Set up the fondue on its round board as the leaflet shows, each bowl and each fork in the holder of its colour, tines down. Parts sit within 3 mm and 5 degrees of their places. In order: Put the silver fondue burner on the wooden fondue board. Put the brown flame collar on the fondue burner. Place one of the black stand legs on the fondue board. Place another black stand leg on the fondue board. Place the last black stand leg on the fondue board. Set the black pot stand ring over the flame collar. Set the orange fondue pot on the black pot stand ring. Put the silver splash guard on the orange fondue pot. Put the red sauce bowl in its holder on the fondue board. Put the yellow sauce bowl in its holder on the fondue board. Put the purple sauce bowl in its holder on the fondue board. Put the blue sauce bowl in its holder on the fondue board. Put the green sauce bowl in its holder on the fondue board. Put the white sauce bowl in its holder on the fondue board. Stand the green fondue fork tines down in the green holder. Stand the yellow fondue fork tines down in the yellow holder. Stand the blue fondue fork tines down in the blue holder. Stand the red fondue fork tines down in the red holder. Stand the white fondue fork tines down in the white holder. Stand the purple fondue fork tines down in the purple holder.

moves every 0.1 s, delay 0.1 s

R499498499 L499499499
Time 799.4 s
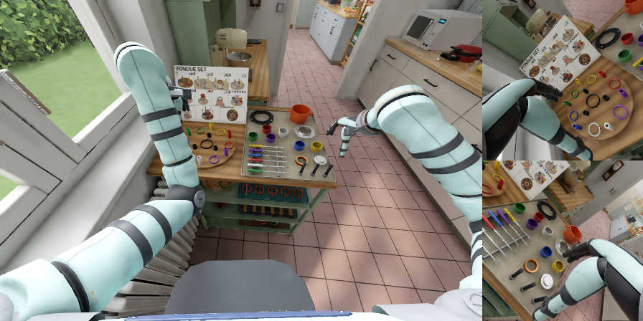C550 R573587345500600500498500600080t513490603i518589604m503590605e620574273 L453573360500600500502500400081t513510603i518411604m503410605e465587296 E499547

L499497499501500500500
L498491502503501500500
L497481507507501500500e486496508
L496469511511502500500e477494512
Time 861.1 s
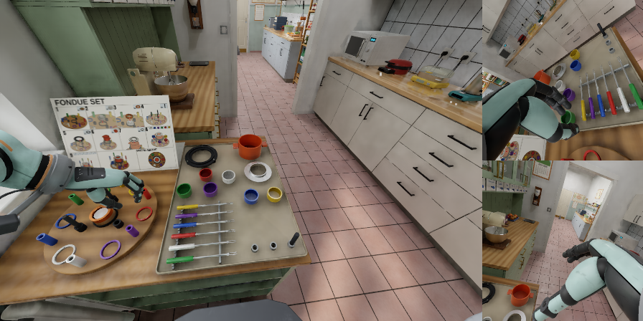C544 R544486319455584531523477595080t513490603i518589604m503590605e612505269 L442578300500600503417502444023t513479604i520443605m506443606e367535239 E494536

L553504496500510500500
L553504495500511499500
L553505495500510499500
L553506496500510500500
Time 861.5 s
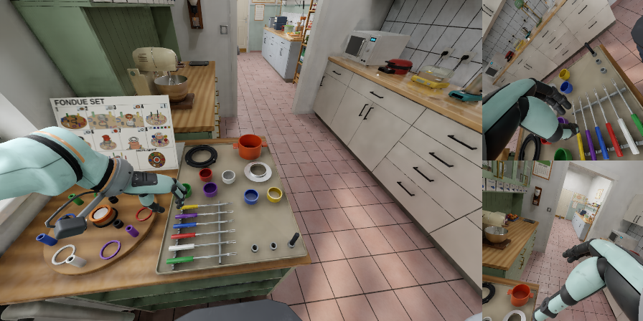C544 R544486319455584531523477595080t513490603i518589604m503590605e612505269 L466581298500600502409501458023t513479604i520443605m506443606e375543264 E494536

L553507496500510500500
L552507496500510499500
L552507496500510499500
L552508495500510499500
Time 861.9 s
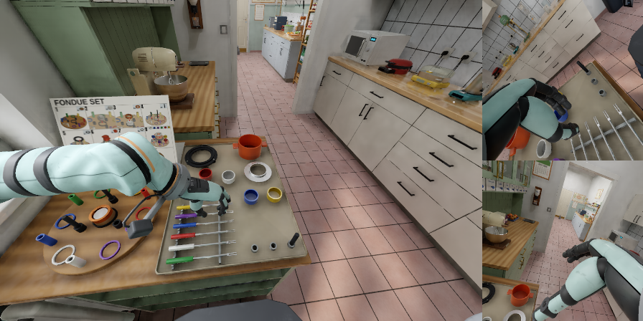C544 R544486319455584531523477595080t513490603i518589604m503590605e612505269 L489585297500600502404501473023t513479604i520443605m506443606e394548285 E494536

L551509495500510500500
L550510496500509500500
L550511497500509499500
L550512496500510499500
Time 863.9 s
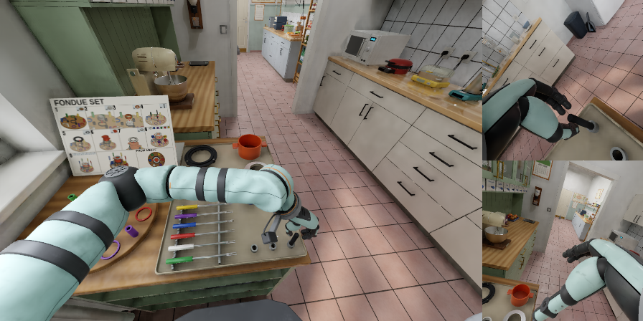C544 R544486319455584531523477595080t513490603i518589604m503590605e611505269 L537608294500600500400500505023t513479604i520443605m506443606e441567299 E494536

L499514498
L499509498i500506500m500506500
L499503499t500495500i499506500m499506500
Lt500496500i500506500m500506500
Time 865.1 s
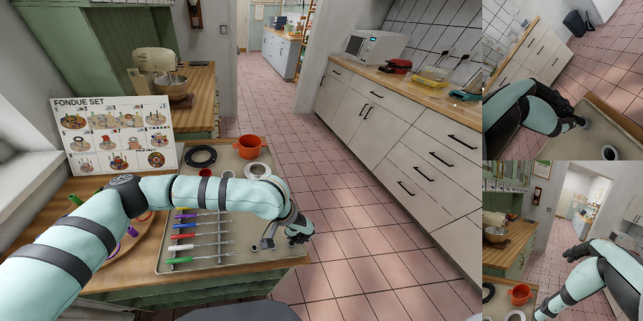C544 R544486319455584531523477595080t513490603i518589604m503590605e611505269 L537613294500600500400500505004t513470604i521453606m505454605e441570298 E494536

L499485499
L497477499
L493473499t501490497
L482473500500498500500t501489497i498507497
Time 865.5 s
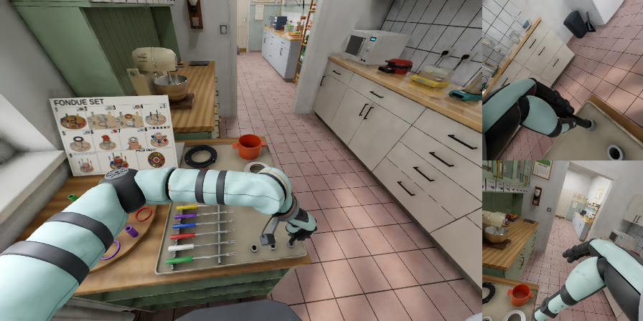C544 R544486319455584531523477595080t513490603i518589604m503590605e611505269 L536605294500600500400500504004t513470604i520453606m505454605e440564299 E494536

L465476502500496499500
L453480503500495499500e454492496
L448484504500494500500e451494492
L447487504499494501500
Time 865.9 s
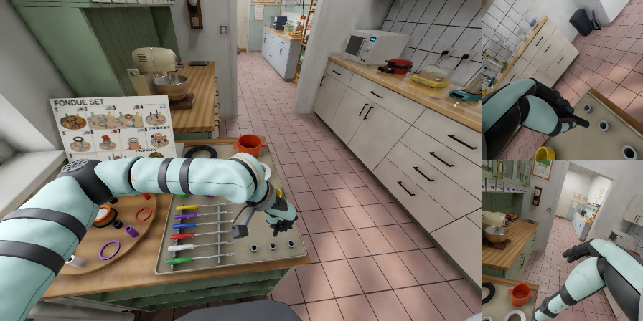C544 R544486319455584531523477595080t513490603i518589604m503590605e612505269 L517596296501600501400501497004t513470605i520453606m505454605e421560298 E494536

L447490504499494500500
L447491504500494500500
L446492504500494501500
L446493504499494501500
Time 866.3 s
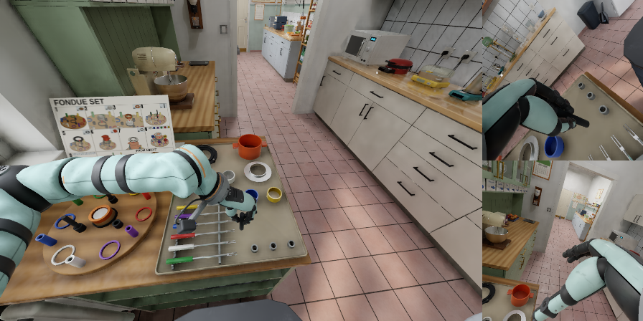C544 R545486319455584531523477595080t513490603i518589604m503590605e612505269 L494592298502600501401502487004t513470605i520453606m505454605e398556288 E494536

L446494504499494500500
L446495504500494500500
L446496504500494501500
L446497504500494501500
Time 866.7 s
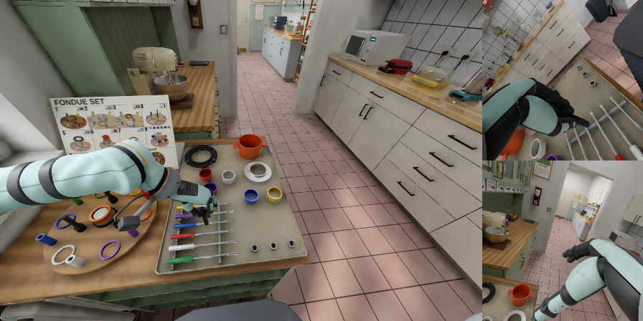C544 R544485319455584531523477595080t513490603i518589604m503590605e612505269 L471590301502600501402502478004t513470605i520453606m505454605e379552270 E494536

L446497505500494500500
L446498505500494500500
L446499505500494501500
L447500505499494501500
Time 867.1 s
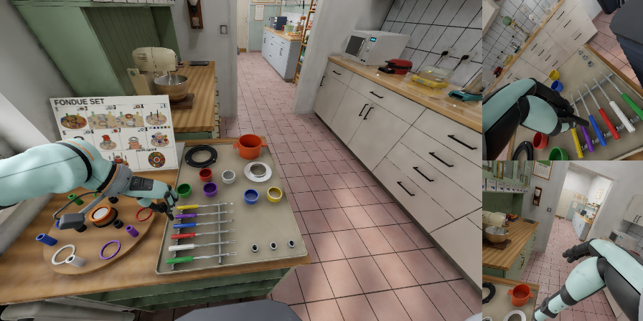C544 R544485319455584531523477595080t513490603i518589604m503590605e612505269 L447590303502600502405503469004t513470605i520453606m505454605e368546250 E494536

L447501505499494500500
L446502504500494500500
L446504504500494500500
L448506504500494500500
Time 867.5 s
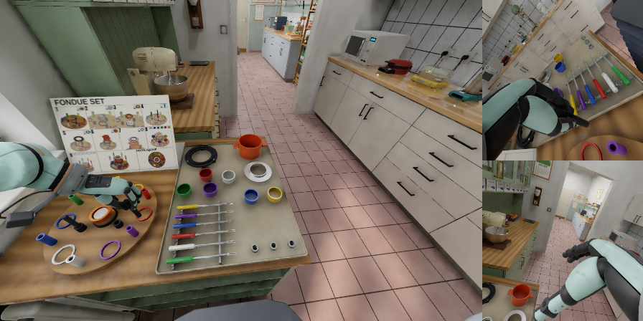C544 R544485319455584531523477595080t513490603i518589604m503590605e612505269 L423591305503600502408504461004t513470605i520453606m505454605e365539234 E494536

L452509504500494501500
L461512503500495501500
L475513502
L488510500500499501500
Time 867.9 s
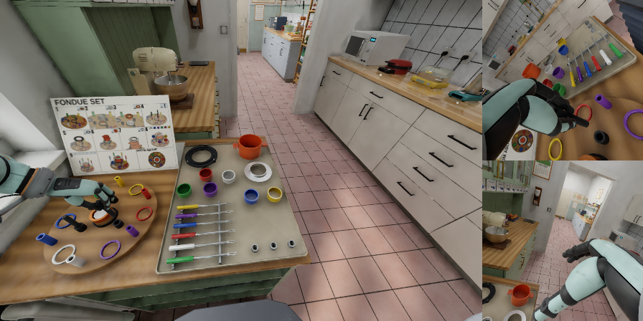C544 R544485319455584531523477595080t513490603i518589604m503590605e612505269 L407597307503600502411504455004t513470605i520453606m505454605e365537230 E494536

L496504499
L500500499
hold
hold
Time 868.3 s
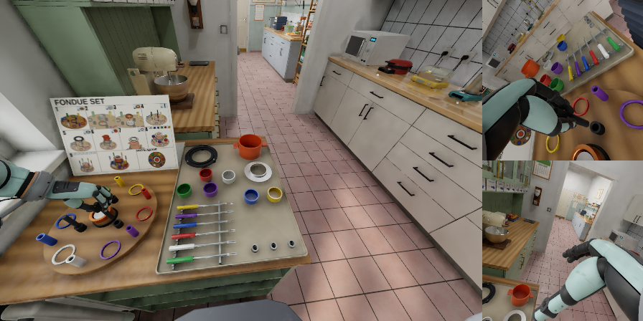C544 R544485319455584531523477595080t513490603i518589604m503590605e612505269 L405598307502600502411503454004t513470605i520453606m505454605e365538230 E494536

L502507498500500501500
L502515497501500502500
L501516497501500502500
L500515498
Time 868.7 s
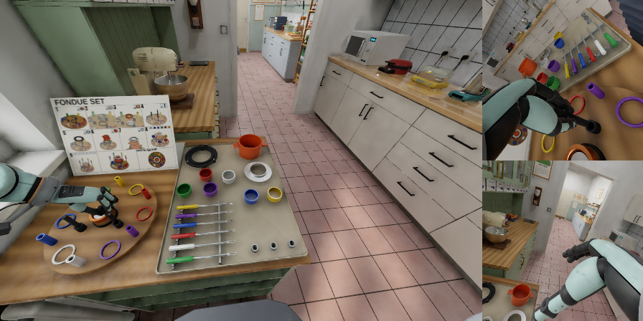C544 R544486319455584531523477595080t513490603i518589604m503590605e612505269 L406604307500600503411501454004t513470605i520453606m505454605e365540230 E494536

L501514499
L501512499
L500506499
hold
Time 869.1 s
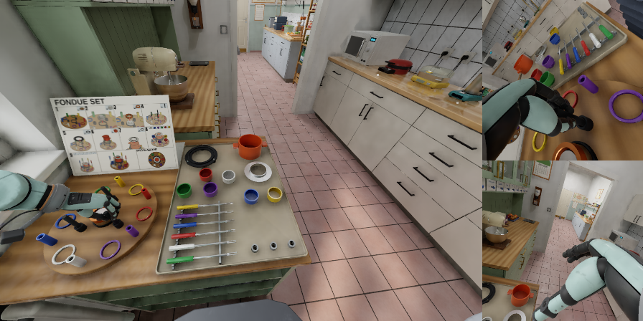C544 R544485319455584531523477595080t513490603i518589604m503590605e612505269 L405610307500600503411501454004t513470605i520453606m505454605e365543231 E494536

hold
Lt501491497i499505498m500503499
Lt500497499i500502499m500501499
Lt500501500i500499500m500499500
Lt500502500m500499500
Lt500502500i499498500m500498500
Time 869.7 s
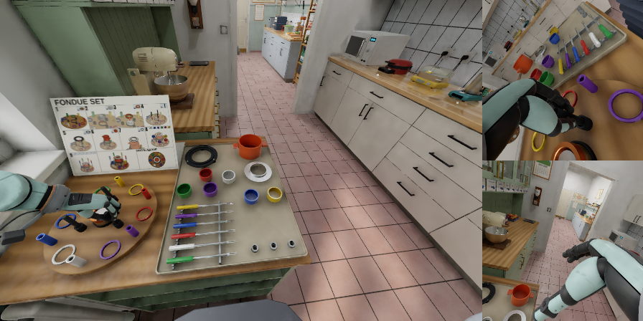C544 R544485319455584531523477595080t513490603i518589604m503590605e612505269 L405610307500600503411501454007t513471605i521452606m505453605e365543231 E494536

L501496499t500502500i500498500m500497500
L501485499t500505500i500493500m500493500
L502472500500499500500t500507500i500492500m500492500
L506467508500496500500t500505500
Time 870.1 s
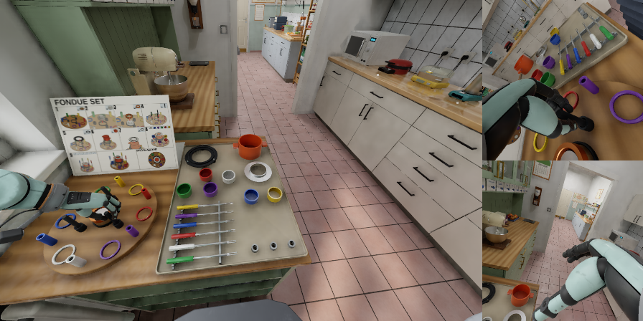C544 R544485319455584531523477595080t513490603i518589604m503590605e612505269 L406605307500600503411501454014t512475605i520448606m505448605e365539230 E494536

L512467518500493500500t501500500i500499500m500499500
L519477530499489500500t500503500i500496500m500495500
L524489540499485500500t500509500i500491500m500490500
L527496544500483500500t500515500i500485500m500485500
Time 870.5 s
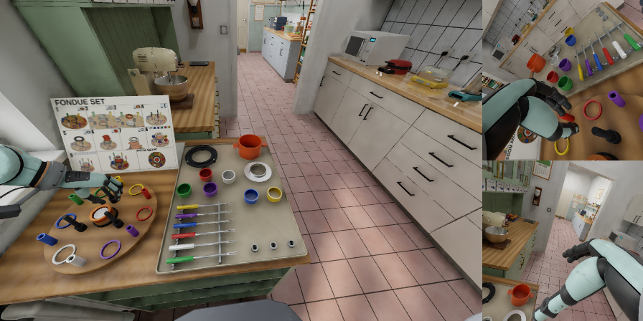C544 R544485319455584531523477595080t513490603i518589604m503590605e612505270 L412594318500600501418500443023t513478605i520443606m505443605e366544241 E494536

L528500544501483500500t500515500i500486500m500486500
R501498498 L527502543501484500500e516513544
L527504543501484500500
L528505543502483500500
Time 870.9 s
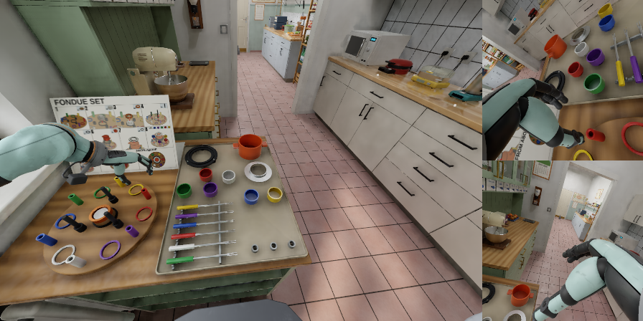C544 R544486319455584531523477595080t513490603i518589604m503590605e612505269 L424595337500600500435500424054t512494605i520428606m505428605e373551259 E494536

L527508543501483500500m500499500
L527509543501483500500
L527510543501484500500
L526512542501484500500
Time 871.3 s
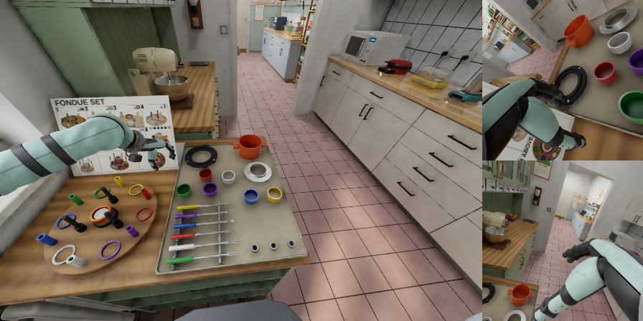C544 R544486319455584531523477595080t513490603i518589604m503590605e612505269 L436599357500600499457500410056t512495605i520427606m505427605e386555278 E494536

L526513541501484501500
L525515541502484501500
L524517540502484501500
L523520536501486500500
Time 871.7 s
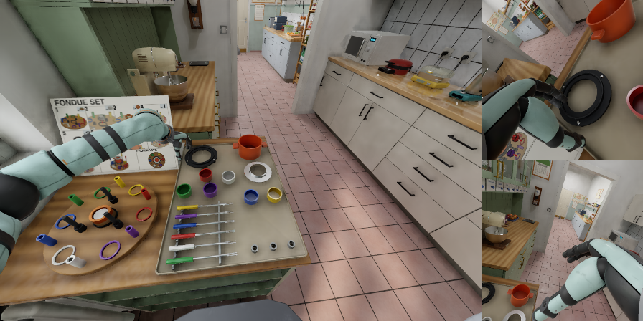C544 R544486319455584531523477595080t513490603i518589604m503590605e612505269 L447606376500600499480499402056t512495605i520427606m505427605e406559292 E494536

L519523531501488500500
L512521520502492501500
L506516509502496501500
L501509502
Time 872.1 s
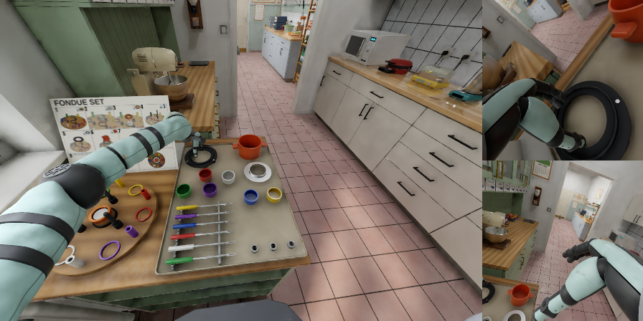C544 R544486319455584531523477595080t513490603i518589604m503590605e612505268 L454615388500600499495499400056t512495605i520427606m505427605e423563297 E494536

hold
hold
hold
hold
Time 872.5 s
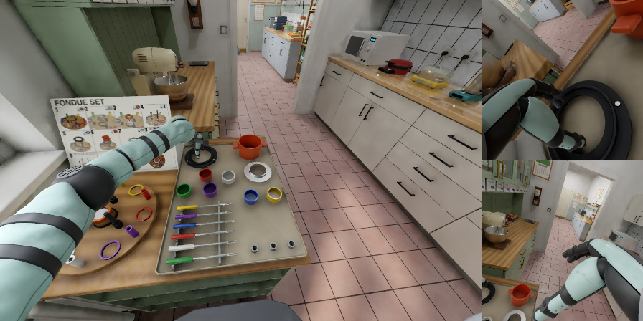C544 R544486319455584531523477595080t513490603i518589604m503590605e612505269 L454617389500600500495500400056t512495605i520427606m505427605e423564297 E494536

hold
hold
L498499498
hold
L499498498
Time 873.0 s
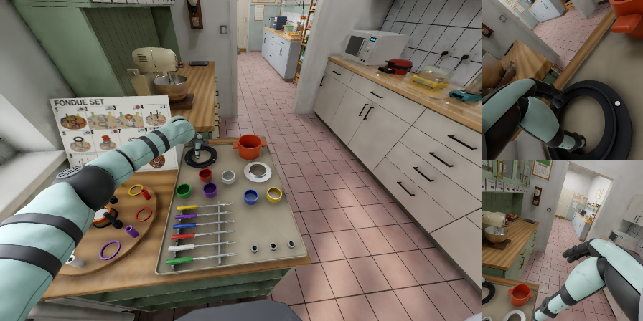C544 R544486319455584531523477595080t513490603i518589604m503590605e612505269 L454617389500600500495500400056t512495605i520427606m505427605e423564297 E494536

hold
hold
L500506498
L501513497
L500513497500499500500
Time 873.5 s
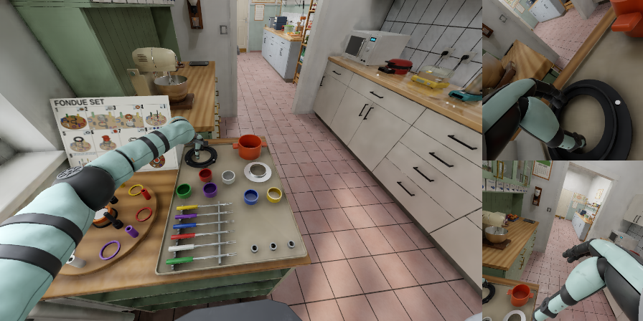C544 R544486319455584531523477595080t513490603i518589604m503590605e612505269 L454619388500600500495500400056t512495605i520427606m505427605e424565297 E494536

L499509498t500504500i500496500m500496500
L500504498500500500500t500509500i500490500m500491500
Lt500515499i500486499m500486500
L499499498t501517497i500489499m500486500
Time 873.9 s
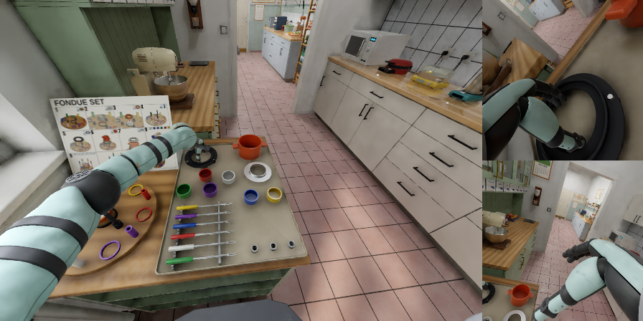C544 R544486319455584531523477595080t513490603i518589604m503590605e612505269 L454623388500600500496500400062t512497605i520421606m505424606e425567297 E494536

Lt501520495i500490498m500484499
Lt501523494i500489497m500482498
Lt501526492i500488496m500480497
Lt501528490i500486495m500478496
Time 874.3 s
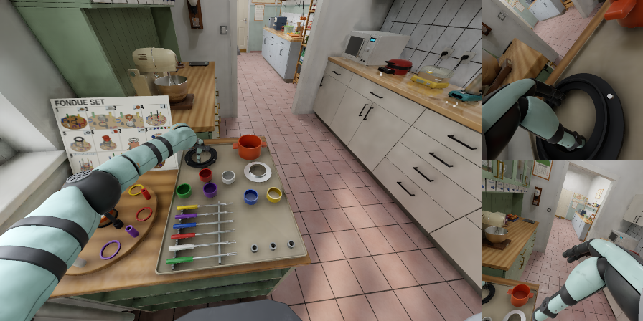C544 R544486319455584531523477595080t513490603i518589604m503590605e612505269 L454623388500600500496500400063t512495606i520419607m506421607e425567297 E494536

Lt502531488i500485494m500477495
Lt502533487i500484493m499475494
Lt501535487i500483493m499474493
Lt501537486i501483493m499473493
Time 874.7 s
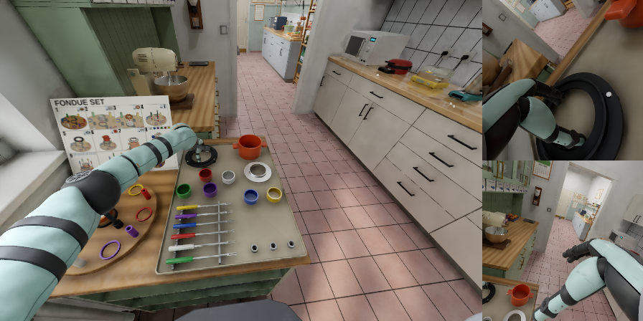C544 R544486319455584531523477595080t513490603i518589604m503590605e612505269 L454623389500600501496501400064t513494606i519417606m506420607e425567297 E494536

Lt502539484i501481492m499471492
Lt504541481i501480491m499469490
L499499498t503543480i501479491m499468490
L499495498t503546478i501479490m499467489
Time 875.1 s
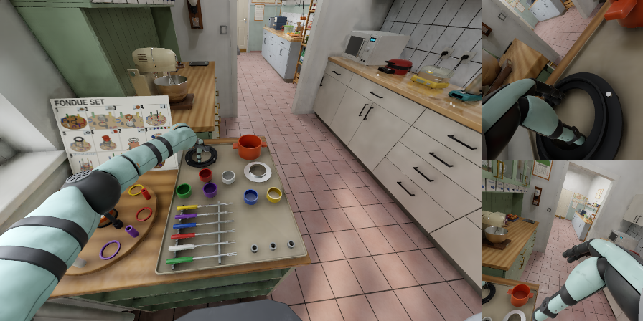C544 R544486319455584531523477595080t513490603i518589604m503590605e612505269 L454623388500600500496500400064t513494607i520416606m506419607e425567297 E494536

L499489499t502547476i501478489m498466487
L500476499t502548476i501478489m498466487
L500464498i501479491m497465486
L499453497t503547477i502480491m497464485e493476503
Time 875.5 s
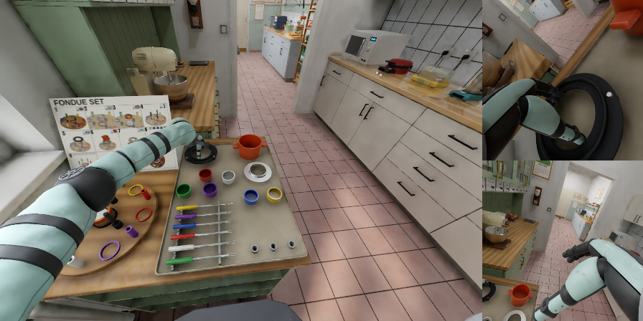C544 R544486319455584531523477595080t513490603i518589604m503590605e612505268 L454614388500600500496500400065t513493607i519415604m506417606e422563297 E494536

L500445497i502482492m497463484e495472503
L500442498t503548478i502483493m497463484e499472503
L499442497i502485494m497462484e500472502
L498444491t504548478i502487496m496462484
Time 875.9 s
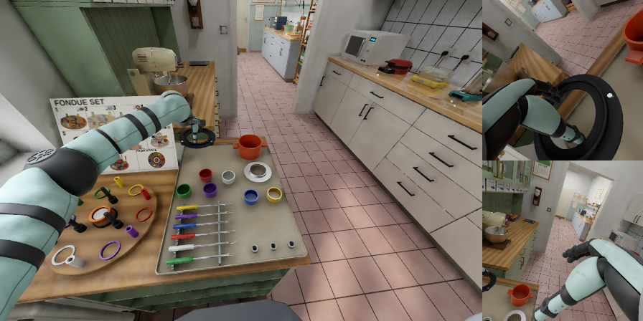C544 R545486319455584531523477595080t513490603i518589604m503590605e612505268 L454590388500600500496500400065t513492607i519414604m506415606e419550298 E494536

L497447481i502489497
L493456468i502492497
L490465458t504549478i503493498
L486474451499500501500m495462483
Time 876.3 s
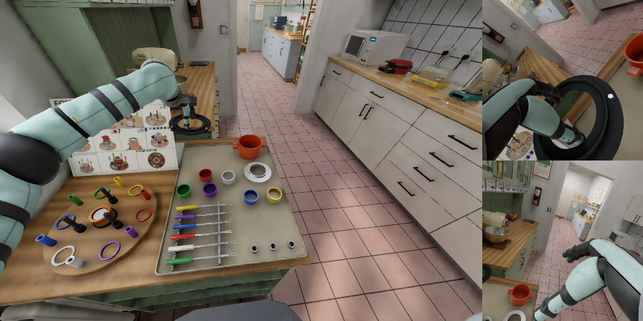C544 R544486319455584531523477595080t513490603i518589604m503590605e612505268 L452572375500600501496501400065t513493607i519415604m506416606e407541293 E494536

L483482448t505548477i502494498
L480489449i502495499
L477494449498500501500t506548477i502496499
L473498451i502496499
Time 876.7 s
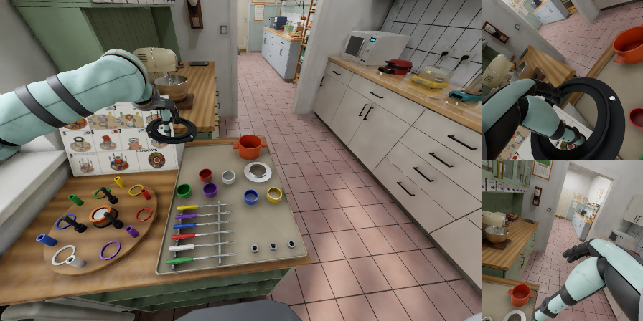C544 R544486319455584531523477595080t513490603i518589604m503590605e612505269 L443567353498600501496501400065t513494607i520416605m505418606e389537280 E494536

L470501453t507546477
L467504455498499501500i501497499
L464508457t507545478i500497500
L462510460t507544478i499498500
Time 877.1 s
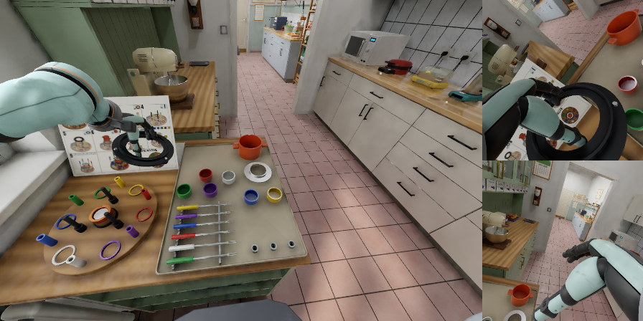C544 R544486319455584531523477595080t513490603i518589604m503590605e612505269 L429570334497600500497500400068t514497607i521412604m504420606e374535260 E494536

L460513463498500501500m497458483
L459515467t508543479i499500500
L458518470499500501500m498457483
L457521474t508542479
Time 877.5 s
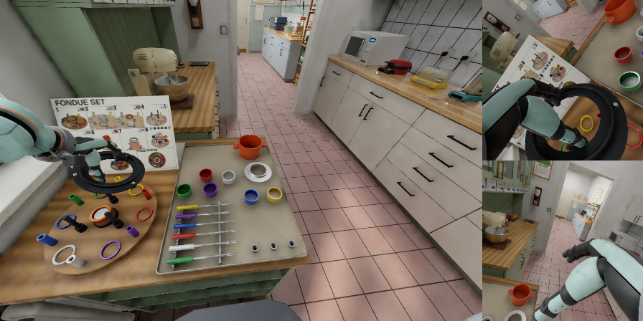C544 R544486319455584531523477595080t513490603i518589604m503590605e612505269 L411577319496600499497499400069t513497606i520411604m504421606e367531236 E494536

L458524477499499501500t509542480
L462528480m498457483
L469530485499500501500m499457483
L480525491t508542480
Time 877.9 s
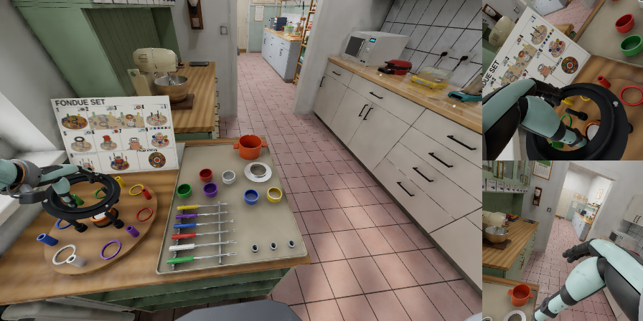C544 R544486320455584531523477595080t513490603i518589604m503590605e612505269 L394591311495600498497498400069t515497606i520411604m505421606e368526223 E494536

L491518495
L498509497t507542480
hold
Lt506542479m497457483
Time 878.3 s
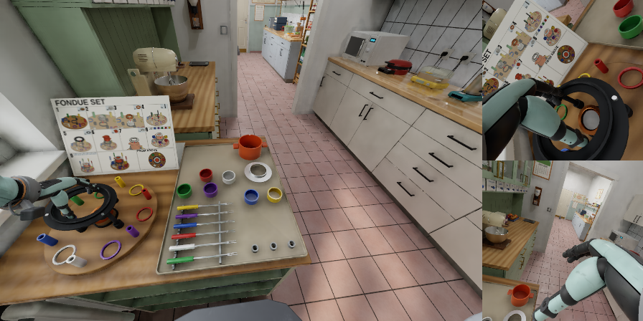C544 R544486320455584531523477595080t513490603i518589604m503590605e612505269 L391596310495600498497497400069t515497606i520411604m506421606e368527222 E494536

hold
Lt505542479
Lm496457483
hold
Lt504542478
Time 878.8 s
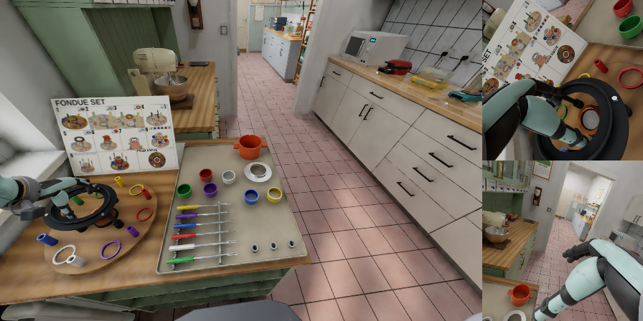C544 R544486320455584531523477595080t513490603i518589604m503590605e612505269 L391596310494600498497497400069t515497607i520411604m506421606e368527222 E494536

hold
Lt503542479
hold
Lt503540479
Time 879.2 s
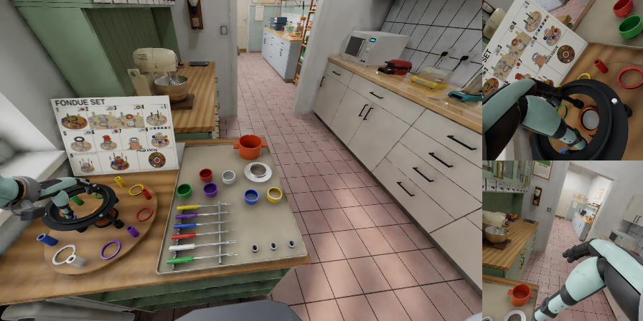C544 R544486320455584531523477595080t513490603i518589604m503590605e612505269 L391596310494600498497497400070t512498606i520411604m505421606e368527222 E494536

Lt503540479
Lt503540480
Lt505540480
Lt507539481m498456483
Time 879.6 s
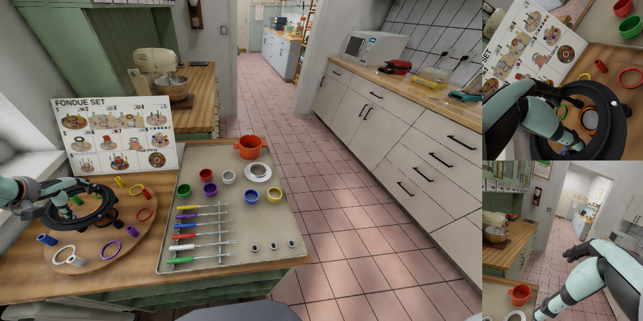C544 R544486320455584531523477595080t513490603i518589604m503590605e612505269 L391596310494600498497497400070t509499606i520411604m504422606e368527222 E494536

Lm499456483
Lt507539481
Lt507538482
Lt508538482m499456483
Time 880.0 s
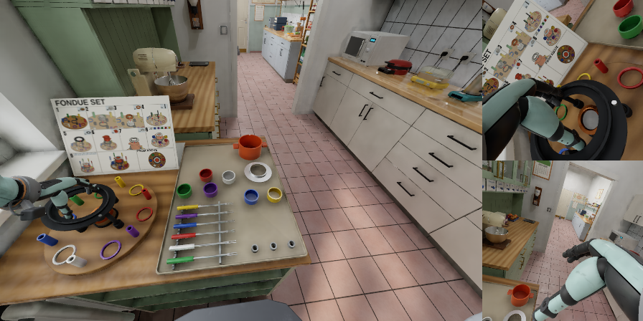C544 R544486320455584531523477595080t513490603i518589604m503590605e612505269 L391596310494600498497497400070t510498606i520411604m505421606e368527222 E494536

Lm500456483
Lt508537482
hold
hold
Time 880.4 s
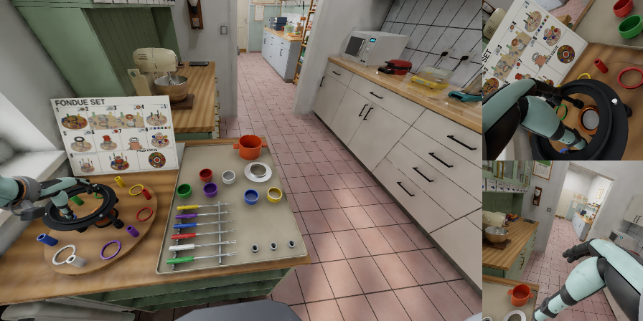C544 R544486320455584531523477595080t513490603i518589604m503590605e612505269 L391596310494600498497497400070t512498606i520411604m506421606e368527222 E494536

Lt506537482
Lm498456483
hold
Lt506538482
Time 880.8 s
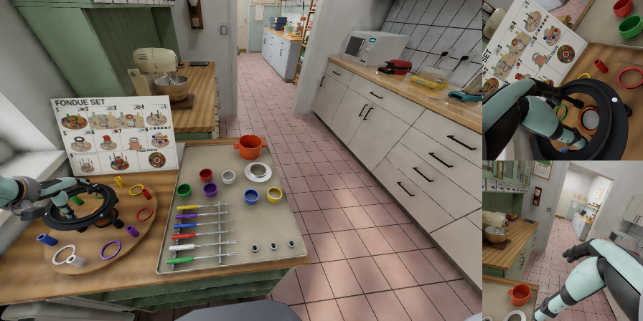C544 R544486320455584531523477595080t513490603i518589604m503590605e612505269 L391596310494600498497497400069t513497606i520411604m506421606e368527222 E494536

Lm497457483
hold
hold
Lt507538482m497457483
hold
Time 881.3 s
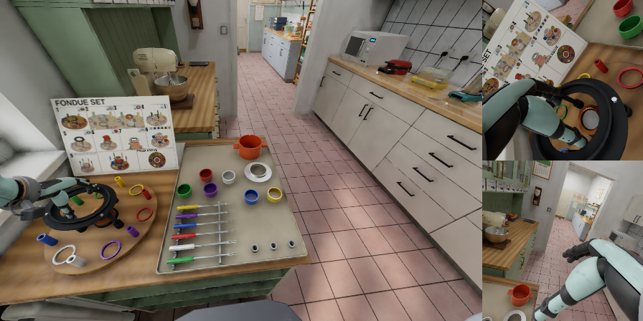C544 R544486320455584531523477595080t513490603i518589604m503590605e612505269 L391596310494600498497497400069t513497606i520411604m506421606e368527222 E494536

hold
Lm497457483
hold
hold
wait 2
